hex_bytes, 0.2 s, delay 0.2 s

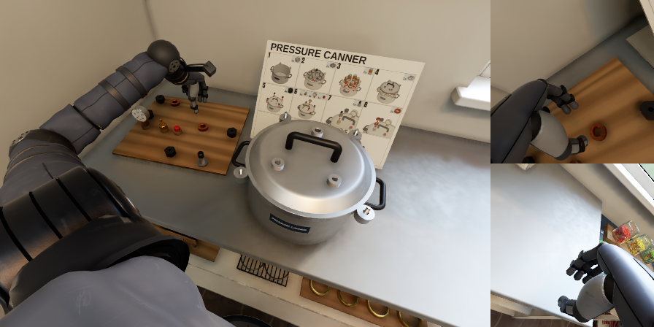R 510 460 50, 0 100 0, 43 0 90, 34, tips 16 22 124, 21 71 125, 4 72 125, -13 72 121, -28 74 109. L -147 448 628, 1 100 -1, -22 -1 -98, 43, tips 15 -18 124, 24 -76 125, 6 -76 125, -10 -41 66, -22 -39 60. Base. Head 41 50. Camera 558, 0 76 65, 100 0 0

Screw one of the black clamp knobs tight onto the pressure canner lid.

800800800800800800A428008008008008008008008008008008008008008008005B765587680A80F6888D0800800800800800800800800800800800800800800800800800800800800
